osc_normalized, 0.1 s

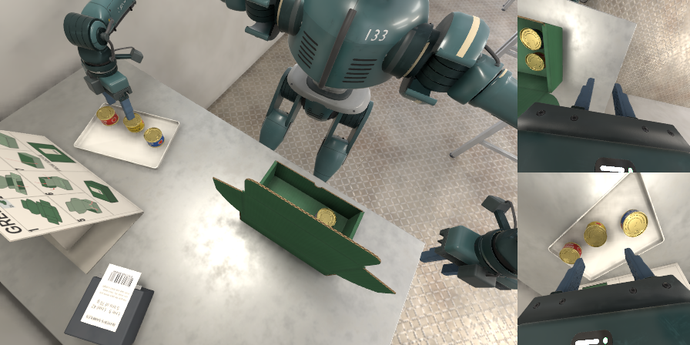R 408 -478 116, 14 -3 -99, 19 98 0, 73. L 423 374 181, 1 0 -100, 8 100 0, 34. Base. Camera 646 51 670, -41 -15 -90, -47 88 6

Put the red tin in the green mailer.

[0.009, -0.144, -0.006, -0.003, -0.005, -0.015, -0.38, 0.000, 0.000, 0.000, 0.000, 0.000, 0.000, 0.38, 0.000, 0.000, 0.000]
